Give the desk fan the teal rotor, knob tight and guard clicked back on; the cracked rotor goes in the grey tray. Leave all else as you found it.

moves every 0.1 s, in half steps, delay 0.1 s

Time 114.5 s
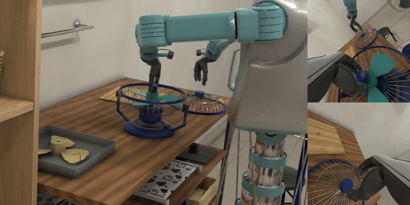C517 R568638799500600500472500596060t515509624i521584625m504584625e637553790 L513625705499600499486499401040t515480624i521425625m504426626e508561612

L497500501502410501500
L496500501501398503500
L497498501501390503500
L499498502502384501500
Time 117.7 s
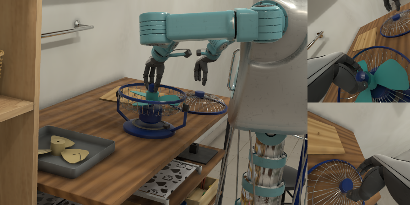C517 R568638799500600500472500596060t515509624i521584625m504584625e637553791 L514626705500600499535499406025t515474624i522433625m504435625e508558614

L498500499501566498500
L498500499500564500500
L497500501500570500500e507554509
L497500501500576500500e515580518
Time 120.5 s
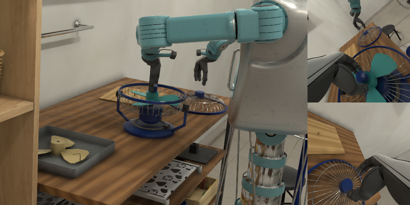C517 R568638799500600500472500596060t515509624i521584625m504584625e637553790 L514626705500600499494499400040t514481624i521425625m504425626e508562612

L497500501502408501500
L495498502501398503500
L497496503501388503500
L499498502502384501500
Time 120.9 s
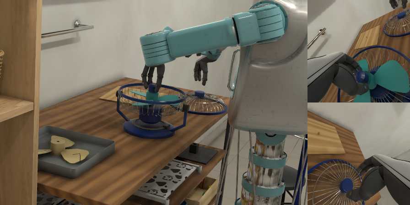C517 R568638799500600500472500596060t515509624i521584625m504584625e637553791 L513626705500600499558499419040t515481624i521425625m504425626e511573612

L500500500500382500500e534526589
L500502500497382501500
L502500501497384501500e540494603
L502502501497384501500e536466602
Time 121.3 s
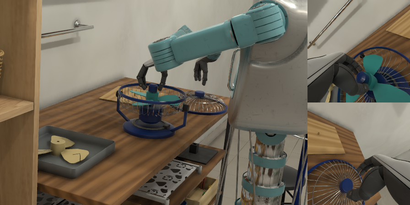C517 R568638799500600500472500596060t515509624i521584625m504584625e637553791 L513626705501600501599499489040t515481624i521425625m504425626e518579629

L500500500497390501500e532450594
L500498500499430502500
L501498498499472502500
hold
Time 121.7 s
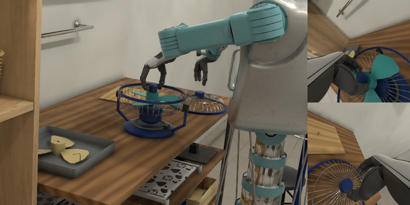C517 R568638799500600500472500596060t515509624i521584625m504584625e637553790 L513625705500600500587500549040t515481624i521425625m504425626e525573646

L500500500
hold
hold
hold
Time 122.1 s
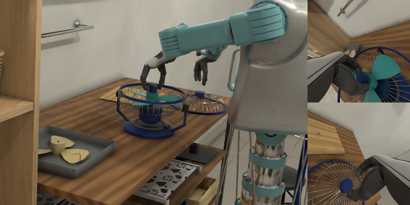C517 R568638799500600500472500596060t515509624i521584625m504584625e637553790 L513625705500600500587500550040t515481624i521425625m504425626e525573646

Lt500498500i500502500m501504500
L500500500500502500500t500496500i500505500m501506500
Lt500496500
Lt500496500i500505500m500506500
Lt500496500i500505500m500506500
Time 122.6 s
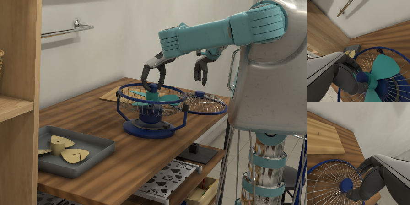C517 R568638799500600500472500596060t515509624i521584625m504584625e637553790 L513625705500600500587500549032t515477624i521430625m505431626e525573646

L500500500500506500500t500501500i500505500m500506500
L500500500500524500500t500498499i500502499m500501499e485488484
L500500500500546500500t500490498i500505498m500503498
L500500500500576500500t501482496i499509497m500504497
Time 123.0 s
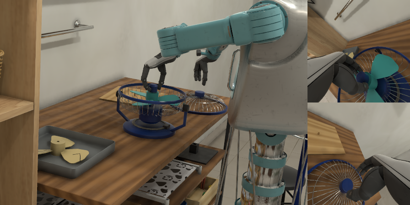C517 R568638799500600500472500596060t515509624i521584625m504584625e637553790 L513625705500600500592500538029t516477624i521432625m504434626e524572645

L500500500501600498500t501481496i499510498m500506498
L498498499501612498500i499511498e454490407
L498498499500616500500i500511497
L498500499500616500500m500506498
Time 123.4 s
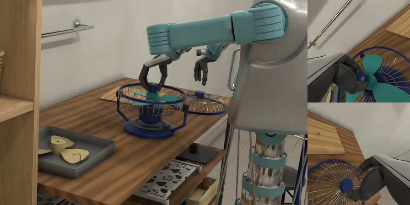C517 R568638799500600500472500596060t515509624i521584625m504584625e637553790 L514626705500600500595500469026t516475624i521433625m504435625e515569631

L498500499500616500500t500483495e471466420
L498500499499610497500
L499500497499604497500
L498500499501592498500
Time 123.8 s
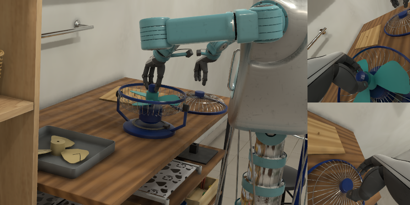C517 R568638799500600500472500596060t515509624i521584625m504584625e637553790 L514626705500600499543499410025t516474624i522433625m504434625e509563614

L498500499503580499500
L498500499501572498500
L498500499500570500500
L497500501500574500500
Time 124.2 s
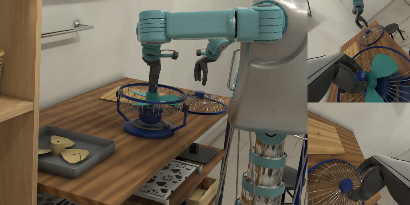C517 R568638799500600500472500596060t515509624i521584625m504584625e637553791 L514626705499600500480500402025t516474624i522433625m504434625e508559613

L497498501498576499500e515554535
L498500499499584497500t499484496m501507498
L498500499499600497500
L498500499498606499500
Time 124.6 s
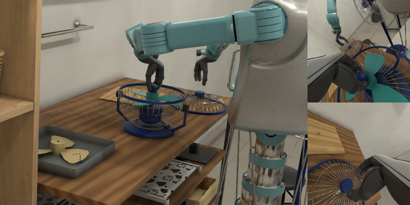C517 R568638799500600500472500596060t515509624i521584625m504584625e637553790 L513626705500600500427500431025t516474624i522432625m504434626e512568624

L500500500500596500500
L498500499498586499500
L500498500498564499500
L500498500498532499500
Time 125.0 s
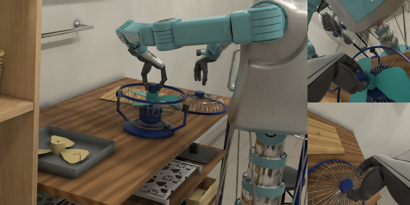C517 R568638799500600500472500596060t515509624i521584625m504584625e637553790 L513626705500600500402500481026t516474624i522432625m504434626e520567641

Lt498487497i499510498m500506498
hold
hold
Lt500489497i499508498m501505498
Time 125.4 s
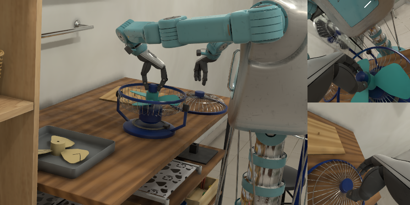C517 R568638799500600500472500596060t515509624i521584625m504584625e637553790 L513626705501600500401500489026t515474624i521433625m504434626e524565648

L500500500499496502500t500496499i500503499m500502499
L498500499499476502500t500501500i500499500m500499500
L498500499502452501500t500501500i500498500m500499500e454508426
L498500499502424501500t500502500i500498500m500498500
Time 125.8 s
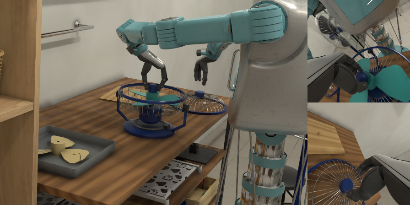C517 R568638799500600500472500596060t515509624i521584625m504584625e637553790 L513626705499600499402499478029t515475624i522431626m504432626e522566645

L498500499500402500500t500502500i500498500m500498500
L500500500501394498500t500505500i500495500m500493500e461504384
L500500500503394499500
L503500499503402499500m500496499
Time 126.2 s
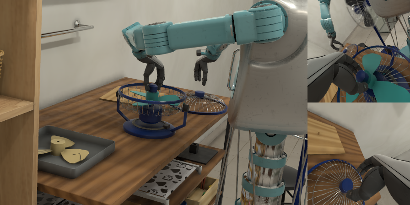C517 R568638799500600500472500596060t515509624i521584625m504584625e637553790 L513626705499600499438498422036t515478624i522427626m504428626e512567623

L503498499503414499500i499500500
L502498501503422499500e492480469
L502500501501420498500e501512479
L502502501500414500500
